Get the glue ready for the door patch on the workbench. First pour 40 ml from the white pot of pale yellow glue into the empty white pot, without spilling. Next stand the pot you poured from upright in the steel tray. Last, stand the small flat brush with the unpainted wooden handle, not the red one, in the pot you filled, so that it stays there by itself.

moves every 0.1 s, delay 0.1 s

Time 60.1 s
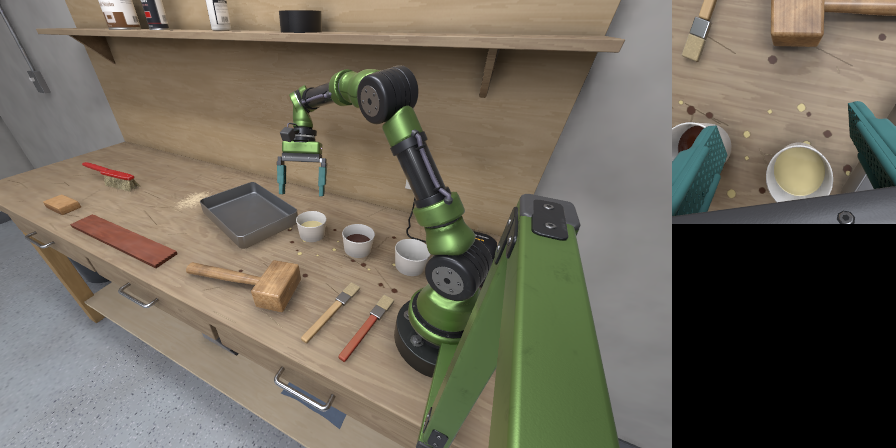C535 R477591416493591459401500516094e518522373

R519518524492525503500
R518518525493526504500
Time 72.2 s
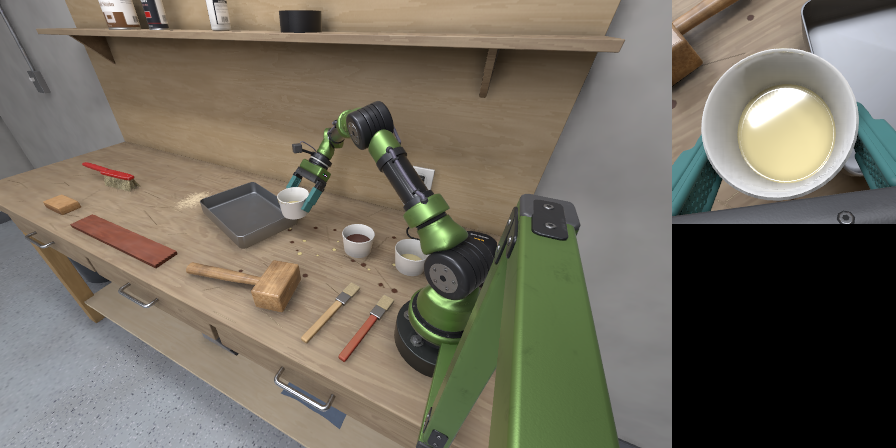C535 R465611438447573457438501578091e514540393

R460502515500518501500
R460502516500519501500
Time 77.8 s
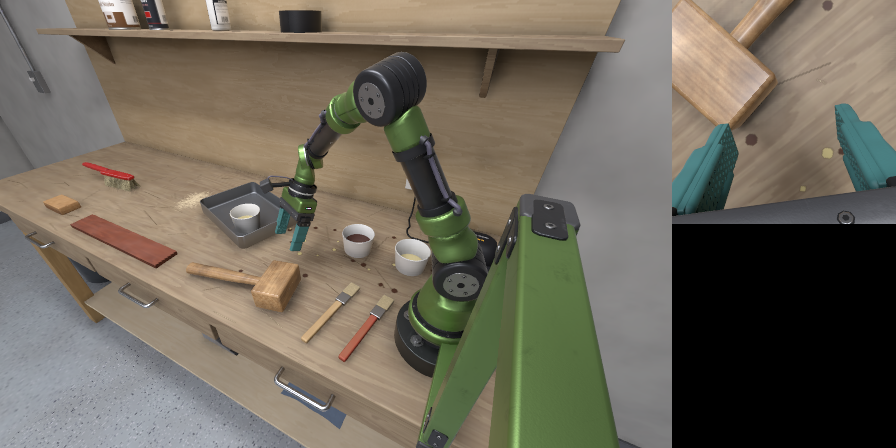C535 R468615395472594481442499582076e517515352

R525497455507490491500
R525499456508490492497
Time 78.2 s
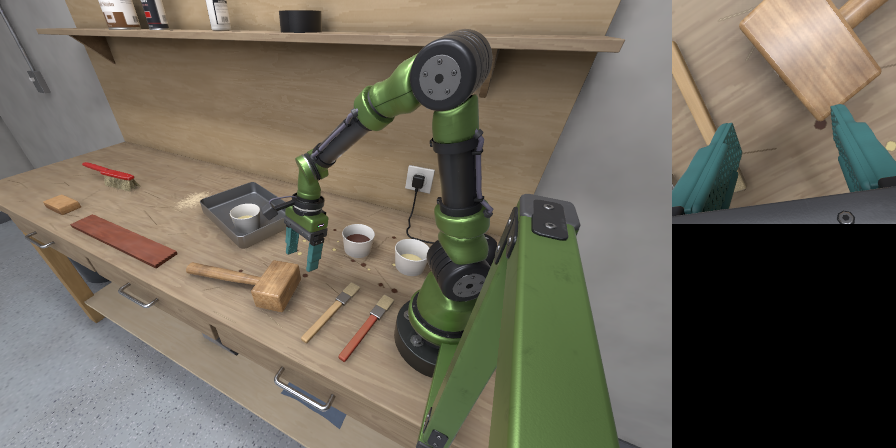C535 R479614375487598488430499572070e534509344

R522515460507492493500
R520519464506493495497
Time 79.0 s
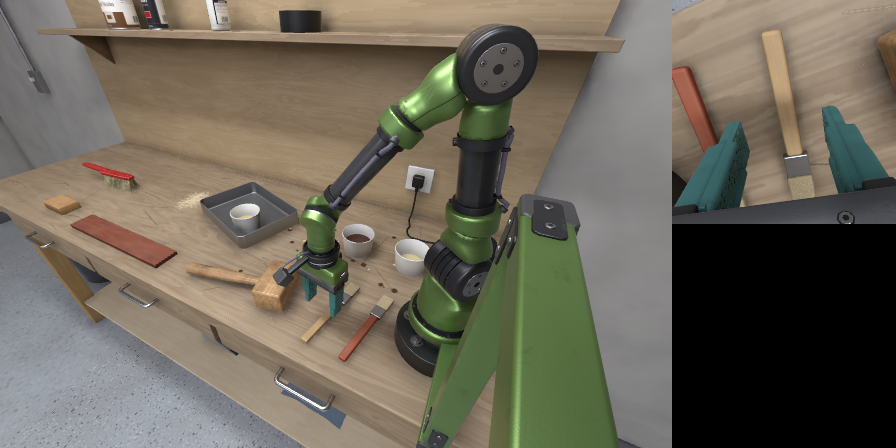C535 R491623353500600500420500560058e541507341

hold
R500499501500500500497
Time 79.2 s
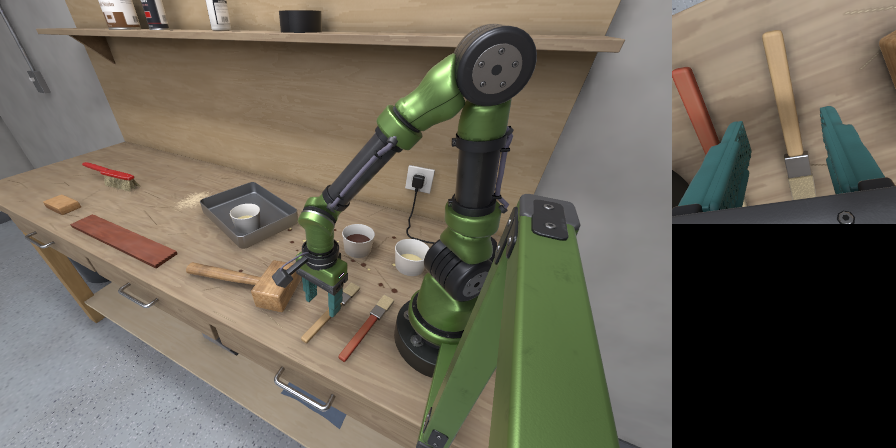C535 R491623353500600500420500560055e541507341

hold
R499500500500500500497
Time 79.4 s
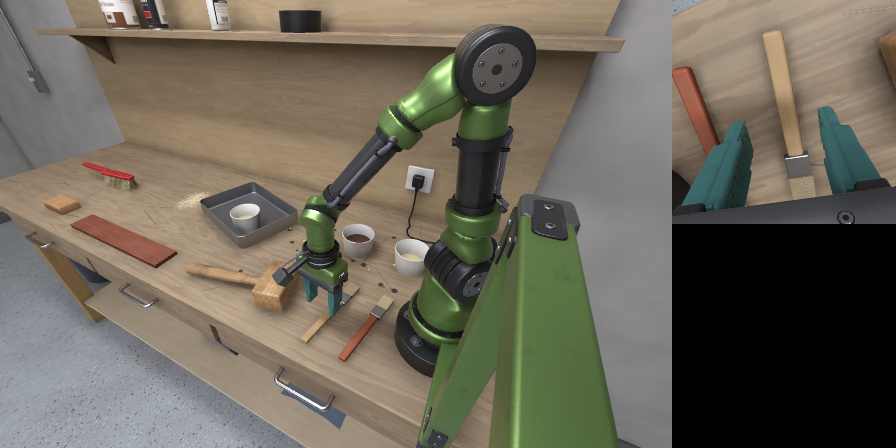C535 R491623353500600500420500560052e541507341

hold
R500502500500500500497
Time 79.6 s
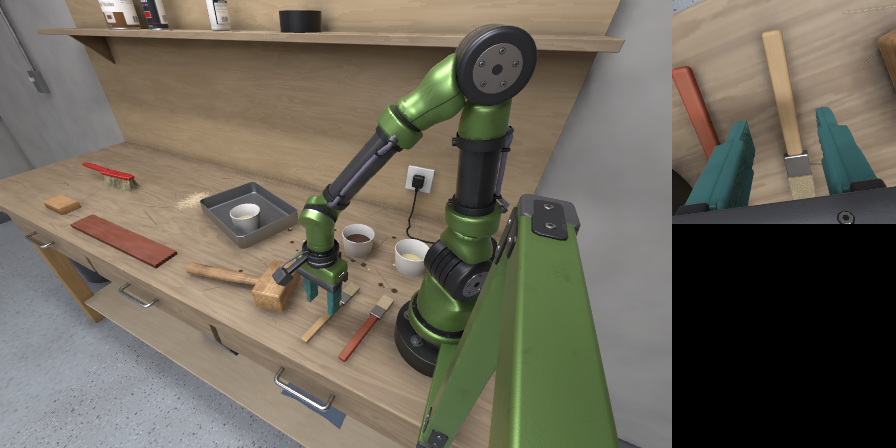C535 R491623353500600500420500561049e541507341

R500509500
R500517500500500500497
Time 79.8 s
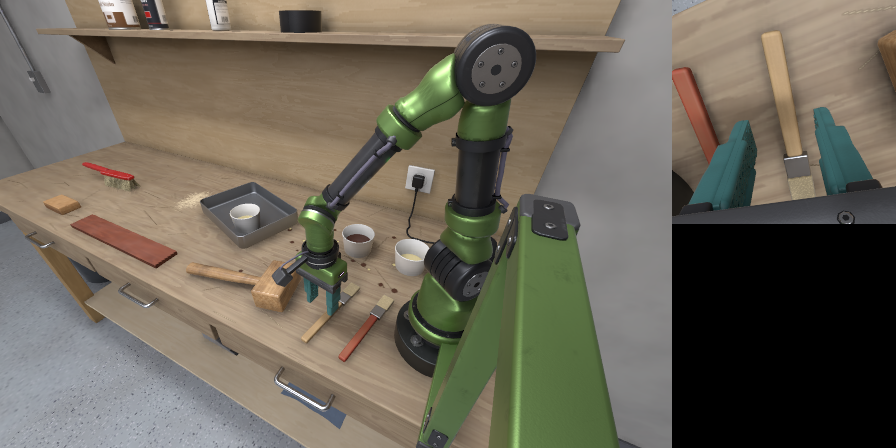C535 R491624353500600500420500561046e540507341

R500523500
R500526500500500500497
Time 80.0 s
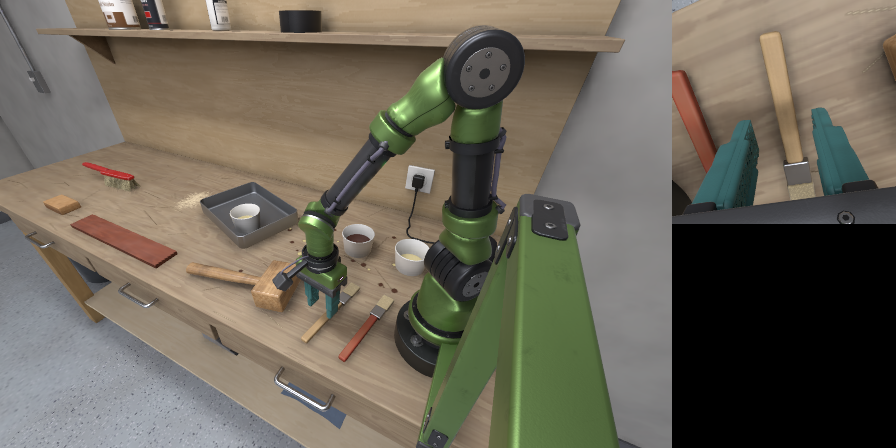C535 R491627353500600500420500560043e536508340

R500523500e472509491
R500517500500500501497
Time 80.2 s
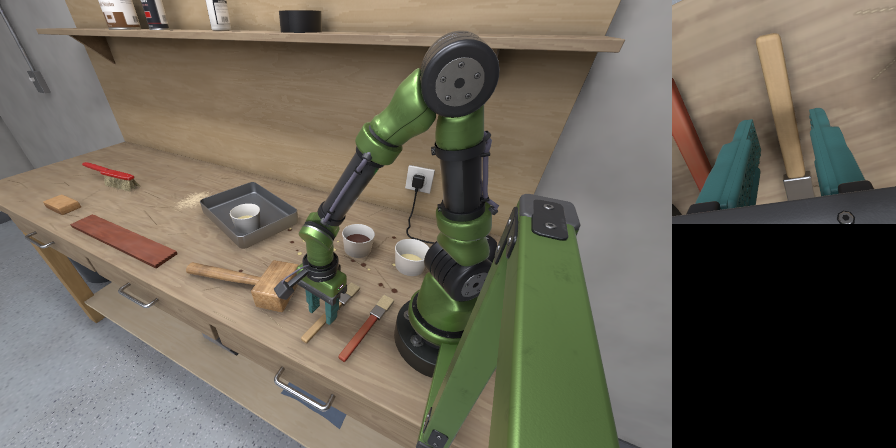C535 R491633353500600500420500560040e529510338

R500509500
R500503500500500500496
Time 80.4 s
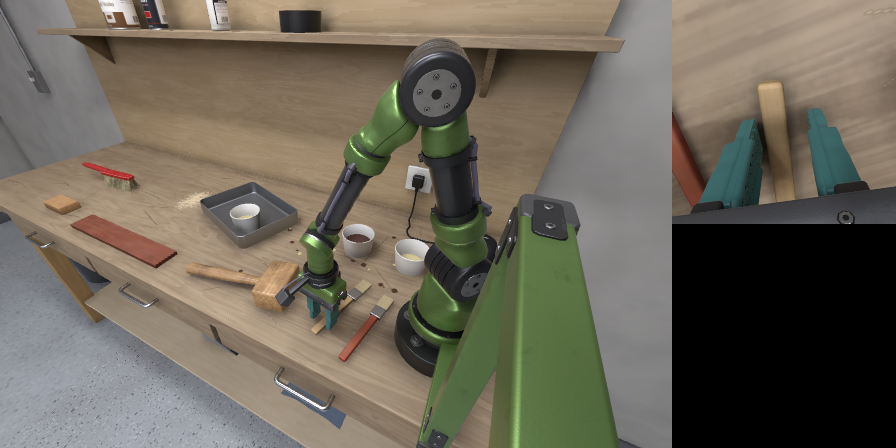C535 R491636353500600500420500560037e524511336

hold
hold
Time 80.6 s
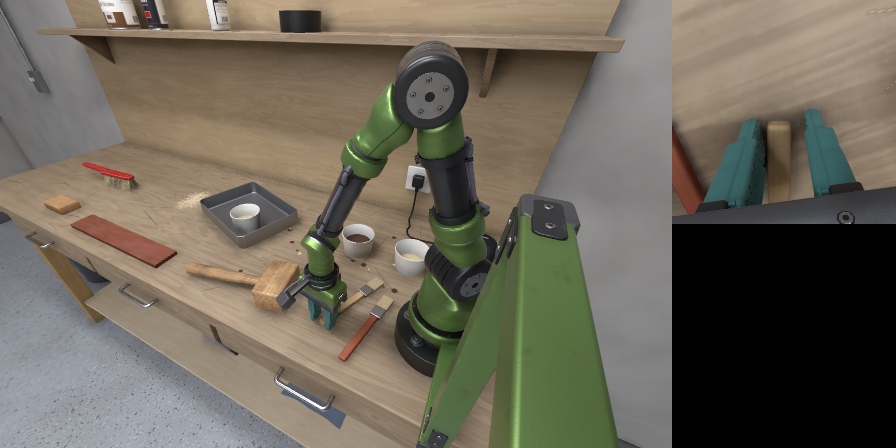C535 R491638353500600500420500560033e523512336

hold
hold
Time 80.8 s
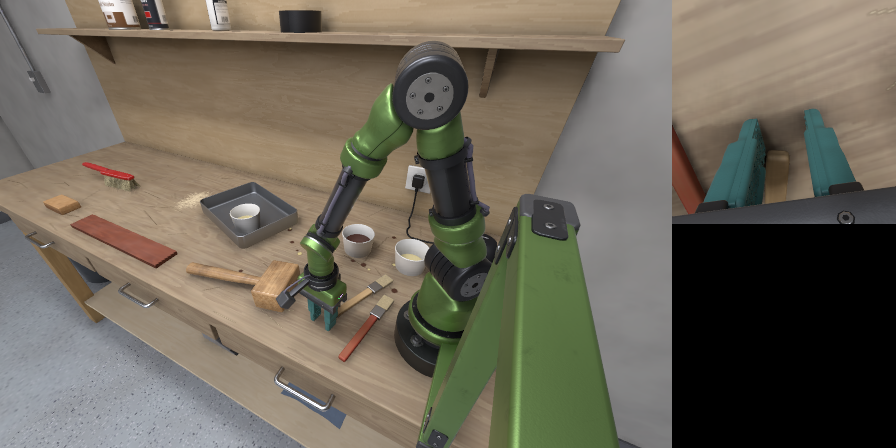C535 R491638353500600500420500560033e523512336

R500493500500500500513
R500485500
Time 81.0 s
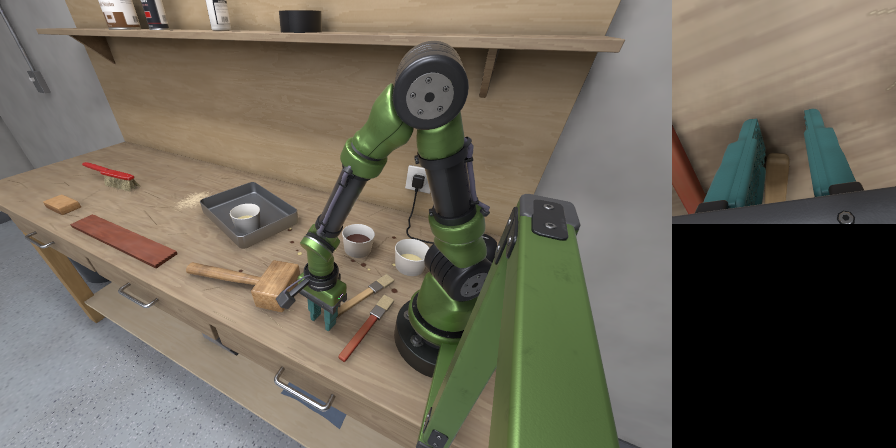C535 R491638353500600500420500560033e523512336

R502476502500501500500
R507470505500503500500
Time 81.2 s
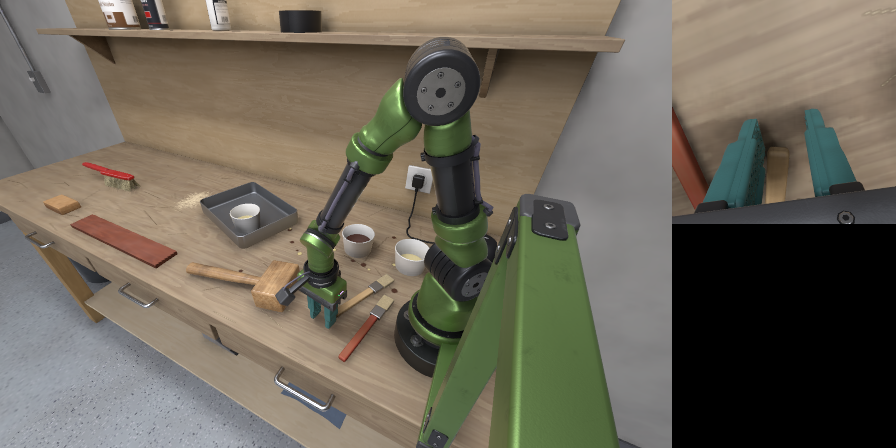C535 R491635353500600500420500560040e527510336

R518476512499507499500
R528486519498511497500
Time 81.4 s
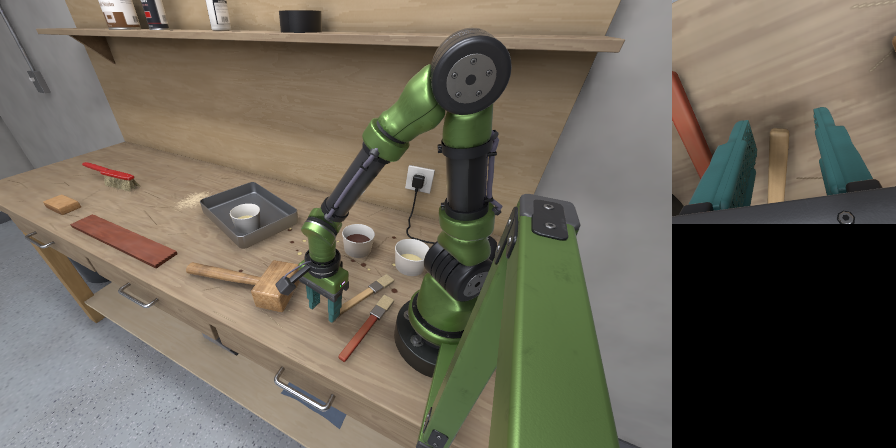C535 R492630353500600500421500561046e536508339

R531492522495512494500
R530495521493512493500
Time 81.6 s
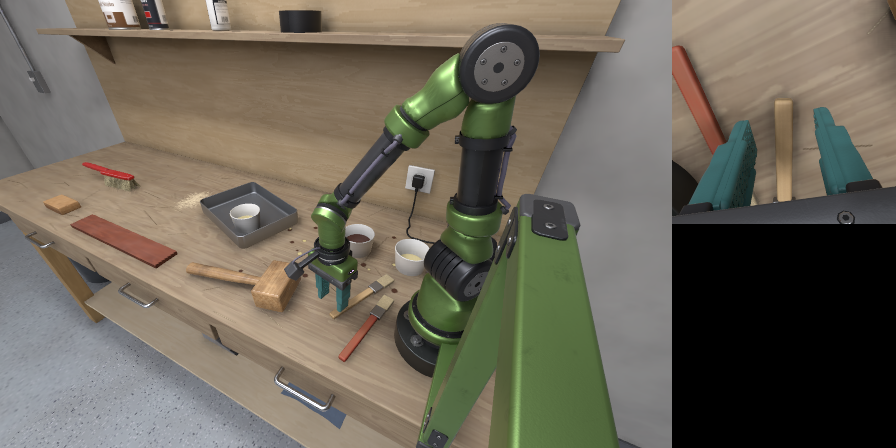C535 R498625358501600498427502568046e544507343

R523497516495509494500
R515498509497505497500
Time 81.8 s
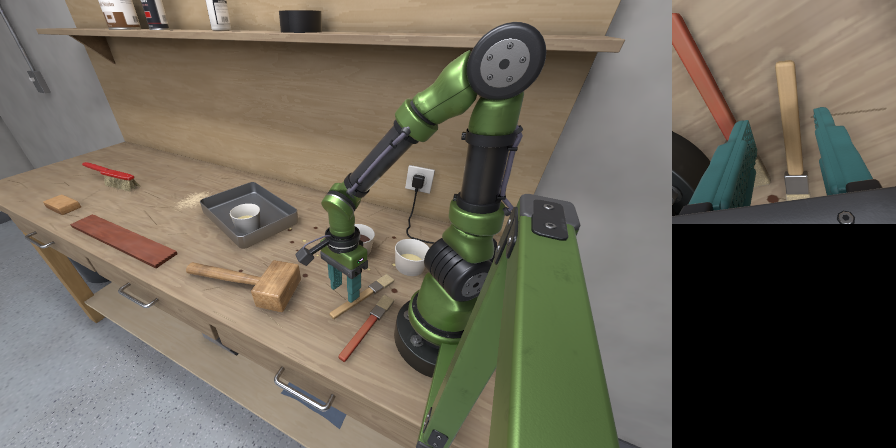C535 R505623363506600492434510574046e547507345

R507500504
R502500501500501499500
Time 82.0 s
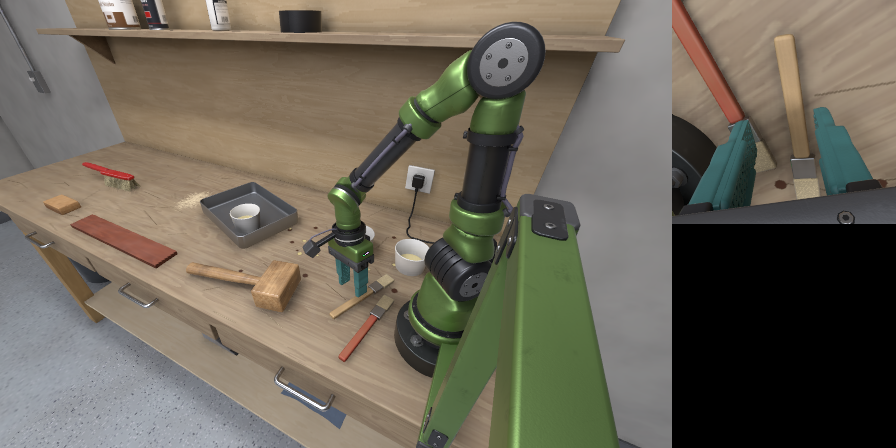C535 R508623365508599489437513577046e548507346

R500500500
hold
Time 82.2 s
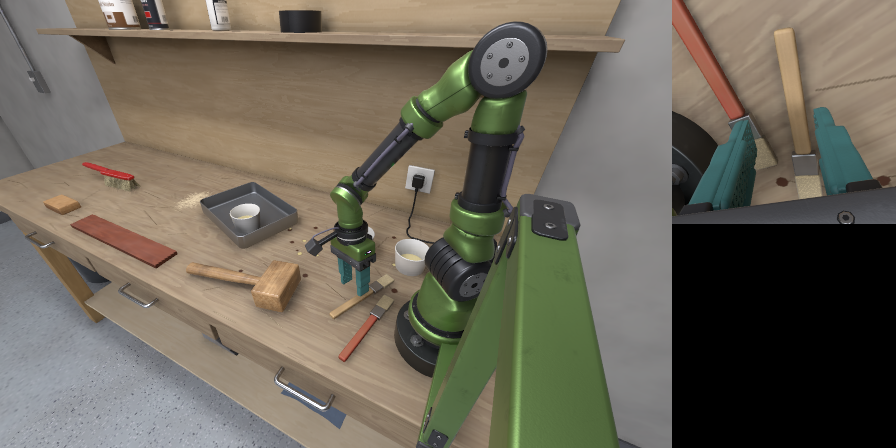C535 R509623365508599489438514577046e548507346

R500502500500500500497
R499509501499500499500
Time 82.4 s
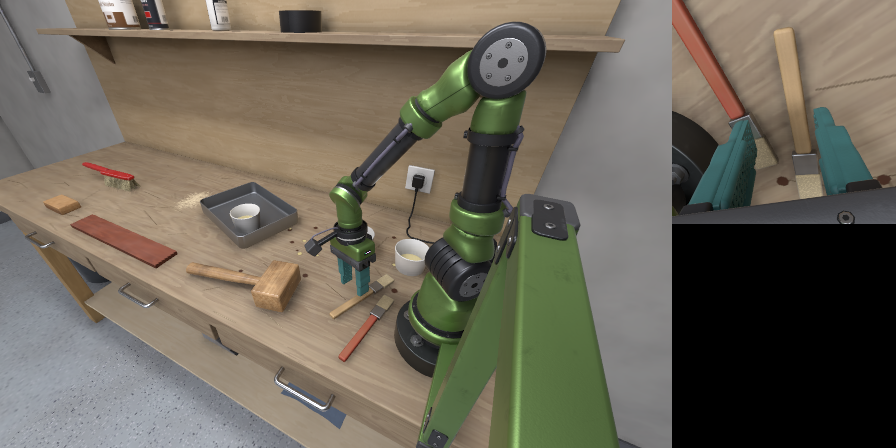C535 R509623365509599489438514577046e548507345

R499517501498500499500
R499523501498500499500
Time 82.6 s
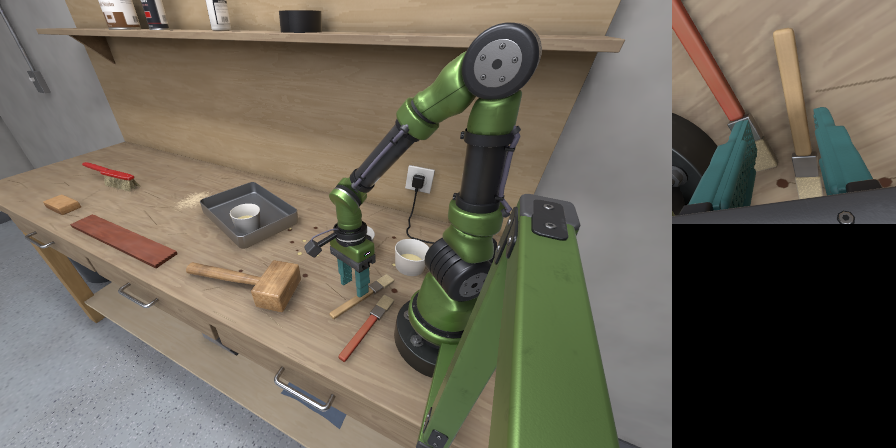C535 R509625365509599488438515577046e544507345

R499526501499501499497
R499523501499501499500
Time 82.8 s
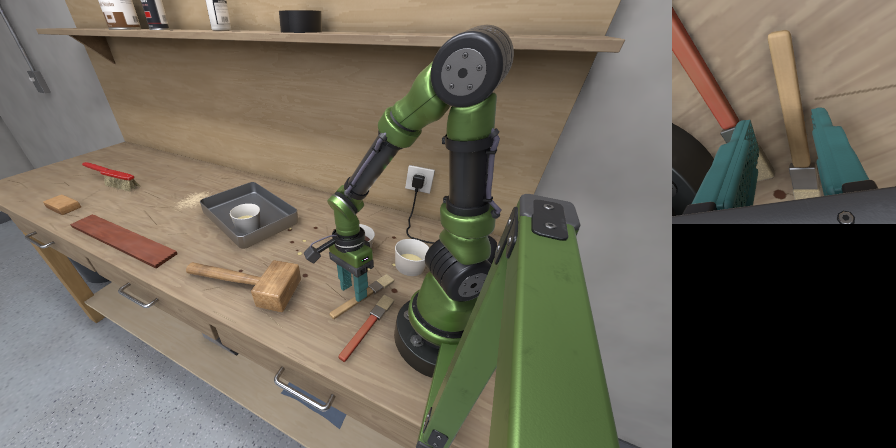C535 R509630365510599487438517577043e534509342

R500517500499500500497
R500509500
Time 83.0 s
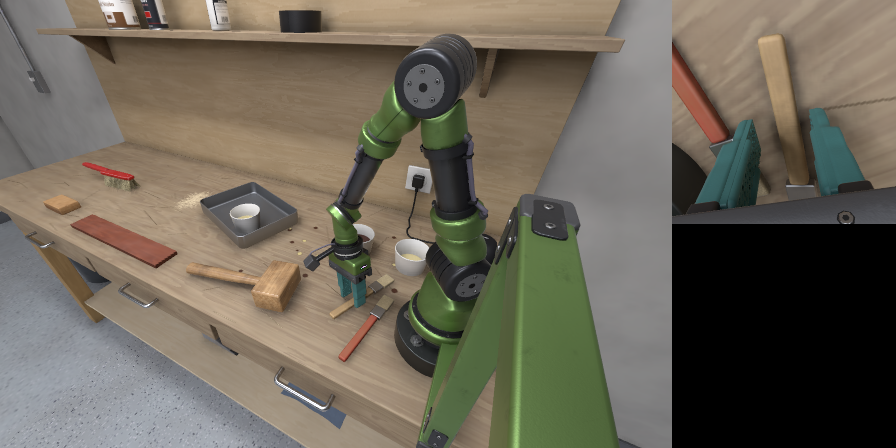C535 R508635365511598486439518577040e525511342

R500502500500500500496
R500500500
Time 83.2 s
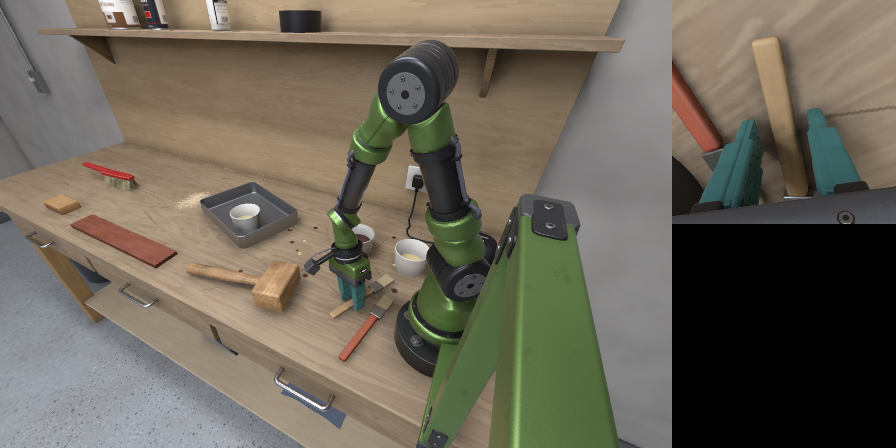C535 R508637365511598486439518577036e522512343

hold
R500500500500500500467
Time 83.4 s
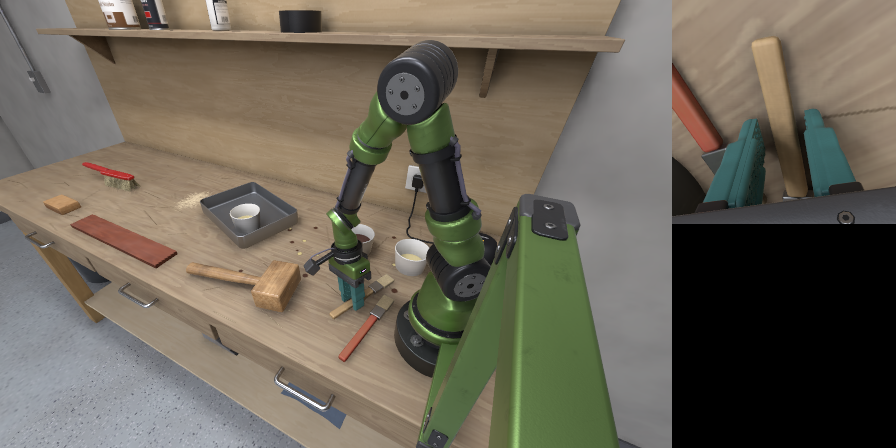C535 R508637365511598486439518577033e522512343

hold
hold
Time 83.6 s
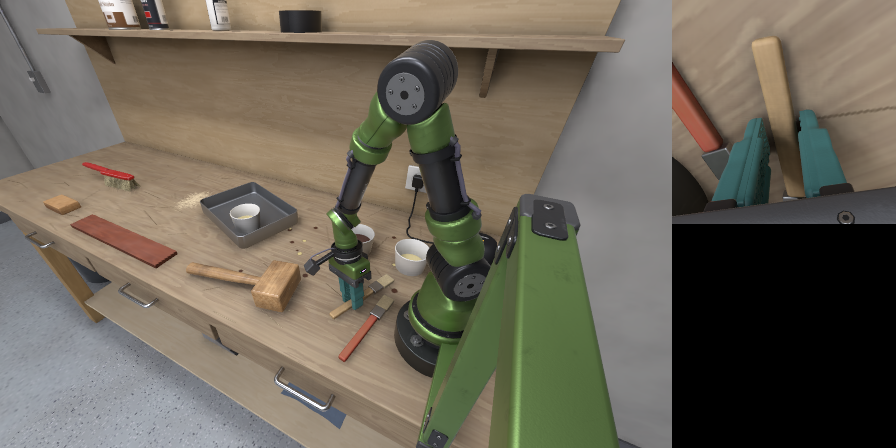C535 R508637365511598486439518577019e522512343

hold
hold
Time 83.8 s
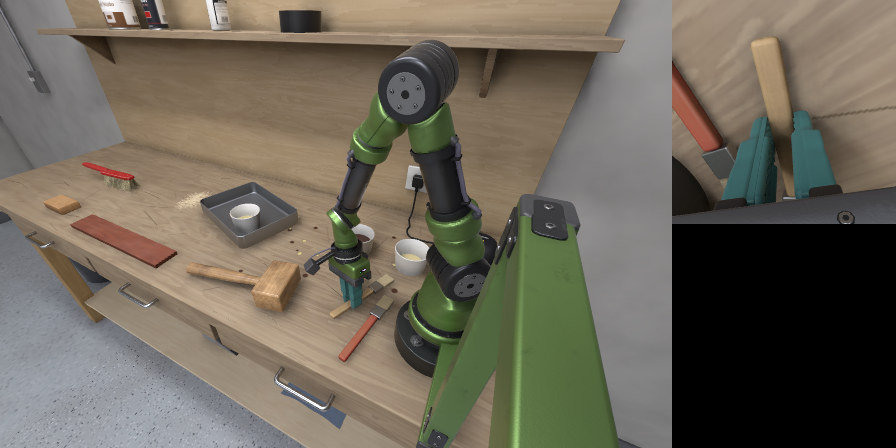C535 R508637365511598486439518577017e522512343

hold
R500492500
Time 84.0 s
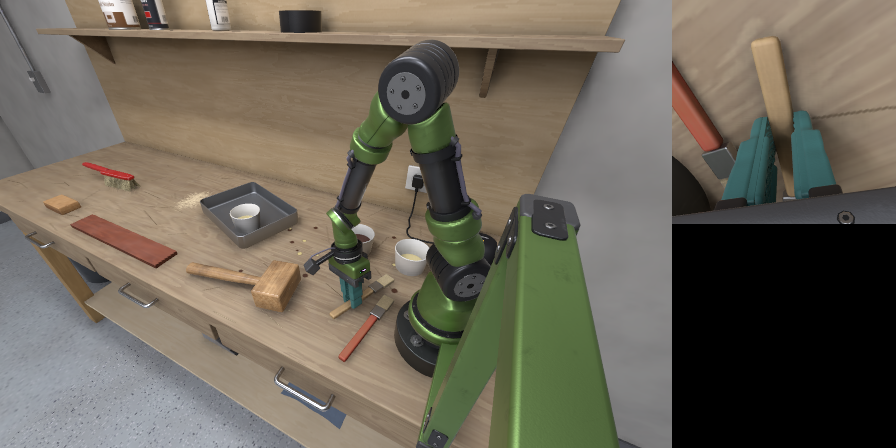C535 R508637365511598486439518577017e522512343

R500482500501500501500
R500469500503500502500
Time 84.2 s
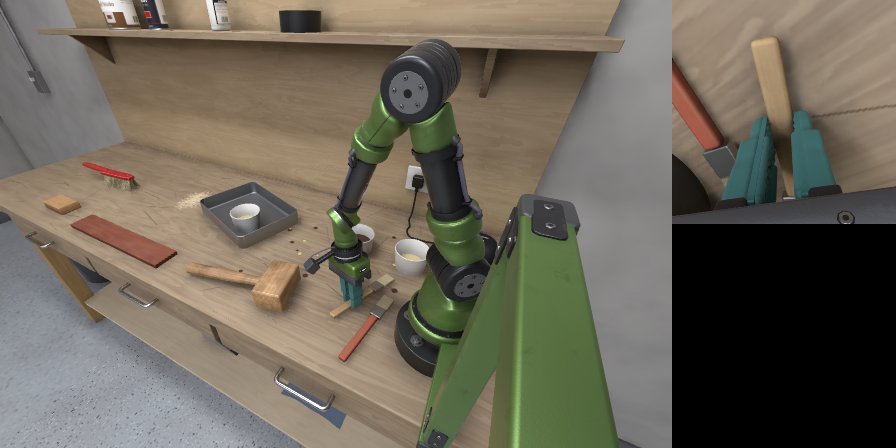C535 R508636366511598486439518577017e524511342

R500459501504500504500
R500458508505499507500e587496522
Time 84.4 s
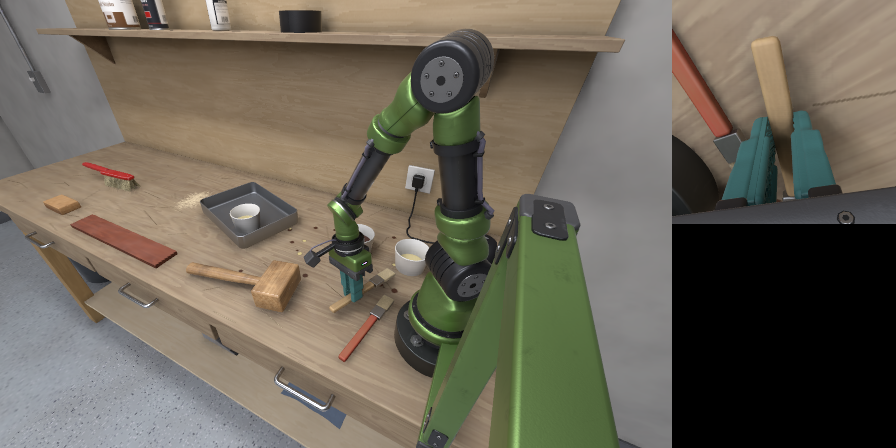C535 R508631366510599487439516577017e536508343

R500461516506498510500
R501465523503497511500
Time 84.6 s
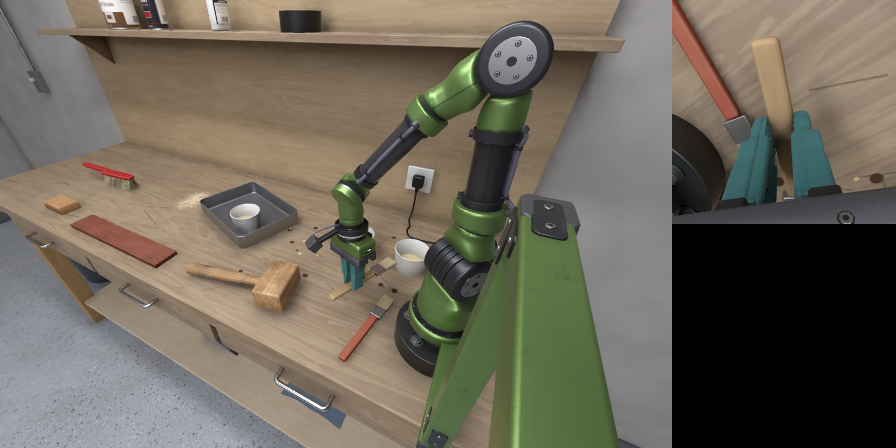C535 R508620367504600491437509577017e555507348

R503469527498495510500
R509474525494494509500
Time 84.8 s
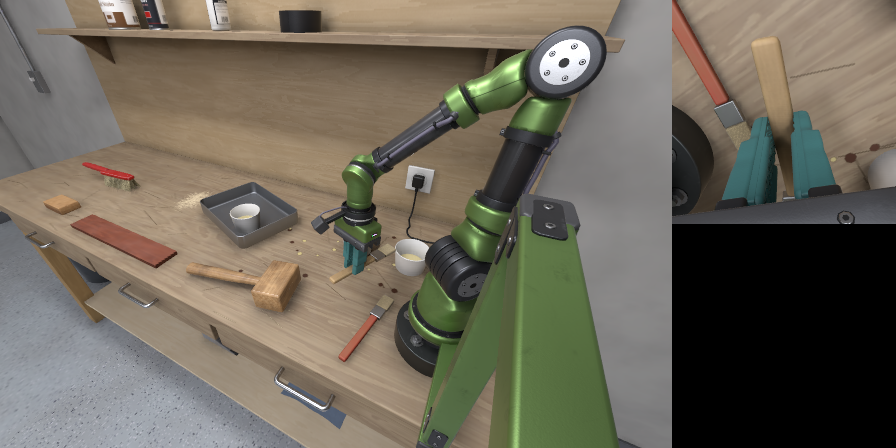C535 R508612372495600494435501576017e570510350

R515478519492494509500
R520483512491494509500
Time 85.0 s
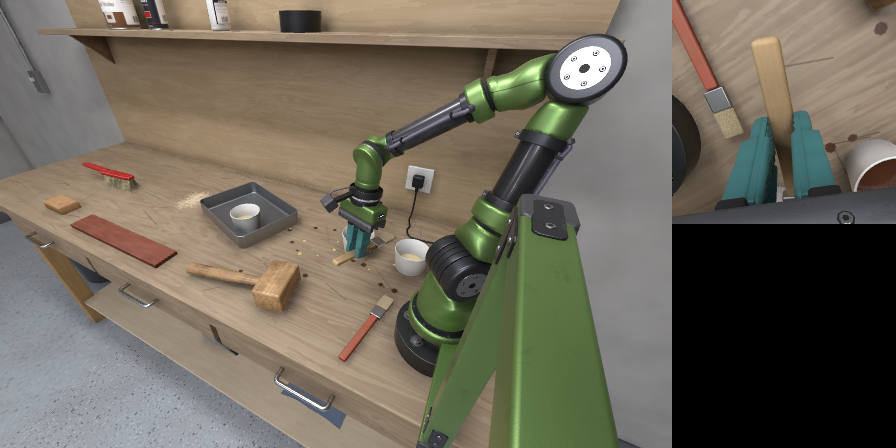C535 R510606377488599489432500573017e577512351

R524487507491493509500e537519505
R527490503490493508500e536522503
